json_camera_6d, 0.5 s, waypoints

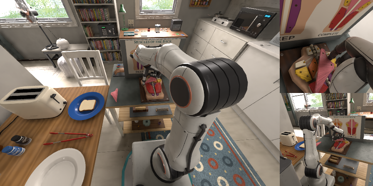R 85 -114 788, -5 69 72, 74 -46 49, 84, tips 21 -5 176, 21 137 178, 9 63 92, -15 60 82, -31 59 74. Base. Camera 1392, 0 -66 -75
{"arm": {"position": [0.085, -0.114, 0.788], "rotation": [-0.667, -0.560, 0.492, 0.744, -0.458, 0.487], "gripper": 0.084, "thumb": [0.021, -0.005, 0.176], "index": [0.021, 0.137, 0.178], "middle": [0.009, 0.063, 0.092], "ring": [-0.015, 0.060, 0.082], "little": [-0.031, 0.059, 0.074]}, "base": [0.000, 0.000, 0.000]}

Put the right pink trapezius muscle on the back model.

{"arm": {"position": [0.116, -0.125, 0.799], "rotation": [-0.890, -0.354, 0.288, 0.454, -0.625, 0.635], "gripper": 0.068, "thumb": [0.020, 0.003, 0.177], "index": [0.021, 0.130, 0.179], "middle": [0.009, 0.063, 0.092], "ring": [-0.015, 0.060, 0.081], "little": [-0.030, 0.059, 0.074]}, "base": [0.000, 0.000, 0.000]}
